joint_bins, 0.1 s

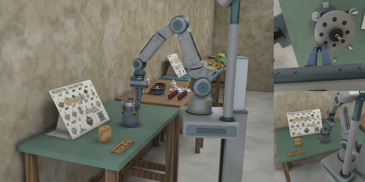R joints -6 16 -23 126 10 39 -96, 434 -99 988, 1 0 -100, 95 -31 1, 11. Torso joints 549. Base. Camera 305 1854 1450, 7 -98 -21, -100 -7 1

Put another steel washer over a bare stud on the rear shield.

128 128 128 128 128 128 128 52 128 128 128 128
